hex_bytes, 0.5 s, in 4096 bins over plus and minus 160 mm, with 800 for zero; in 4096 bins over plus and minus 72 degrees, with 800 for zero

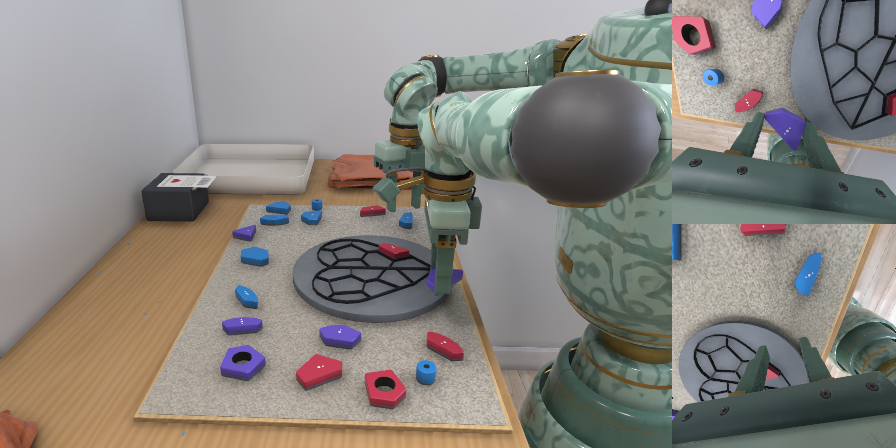R 128 358 883, -1 100 0, 93 1 36, 42. L 147 359 617, 1 100 -1, 9 1 100, 52. Base. Camera 454, 0 41 91, 100 1 0

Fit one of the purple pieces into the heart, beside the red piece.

AAE9A49587F57FEAB29E89CCD5986880480ABFA9D4800800800
